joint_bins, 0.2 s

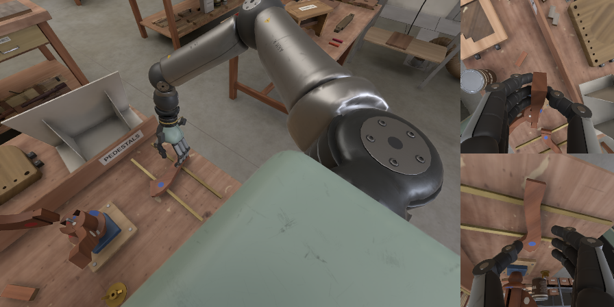R joints 96 36 -124 88 -50 24 -61, 536 -184 888, -15 30 -94, -91 -42 1, 48, tips 0 -33 145, 23 32 147, 0 32 147, -23 32 147. L joints 132 27 -134 100 -74 17 -52, 580 280 1126, 14 28 -95, 91 -40 2, 15, tips 0 18 144, 23 -14 146, 0 -14 146, -23 -14 146. Torso joints 794. Base. Head -46 56. Camera 105 -51 1508, 38 -40 -83, -72 -69 0

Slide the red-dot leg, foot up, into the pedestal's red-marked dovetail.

128 128 128 128 128 128 128 98 128 128 128 128 128 128 128 128 128 128 128 128 128 128 126 128 130 129 128 0 128 129 129 128 128 128 128 128 128 128 128 128 127 128 128 128 128 128
